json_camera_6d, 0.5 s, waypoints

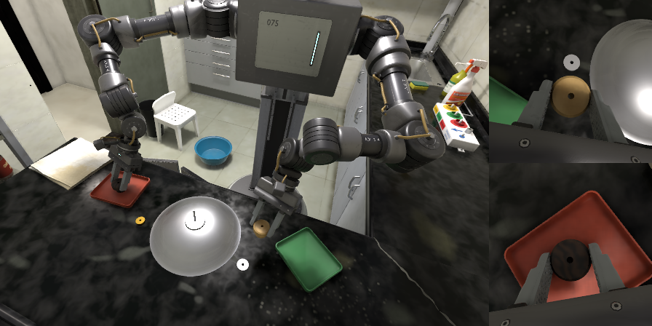R -419 67 810, -36 89 27, -79 -45 43, 44. L 47 167 640, -39 89 22, -79 -45 42, 44. Camera 1418, 6 -73 -68
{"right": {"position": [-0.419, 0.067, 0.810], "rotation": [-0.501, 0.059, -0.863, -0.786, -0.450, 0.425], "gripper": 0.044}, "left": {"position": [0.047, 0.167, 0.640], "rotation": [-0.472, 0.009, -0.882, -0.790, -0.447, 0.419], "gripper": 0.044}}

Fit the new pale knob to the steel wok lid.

{"right": {"position": [-0.418, 0.067, 0.811], "rotation": [-0.501, 0.059, -0.864, -0.786, -0.449, 0.425], "gripper": 0.061}, "left": {"position": [-0.061, 0.115, 0.627], "rotation": [-0.557, -0.043, -0.830, -0.702, -0.510, 0.497], "gripper": 0.035}}
